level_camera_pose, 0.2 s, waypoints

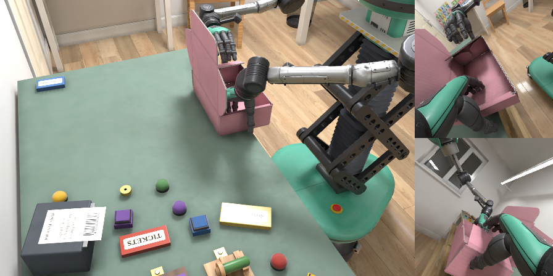R 63 595 989, 18 66 -73, 17 -75 -64, 85, tips 16 -2 126, 21 97 126, 4 100 125, -13 96 122, -28 97 106. L 93 660 794, 8 99 -6, 43 -9 -90, 84, tips 15 3 124, 21 -96 125, 4 -96 125, -13 -97 122, -27 -97 106. Base. Camera 1482, 0 68 74, 100 0 0
R516649497518566427517425436085t500500500i500500500m500500500r500500500l500500500 L523665448508599494543491410084t500500500i500500500m500500500r500500500l500500500 B500500500

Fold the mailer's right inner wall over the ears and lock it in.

R515650496520570431519429433081t500503500i500499500r500498500l500499500 L524669448512599491543487410092i499500500m498482500
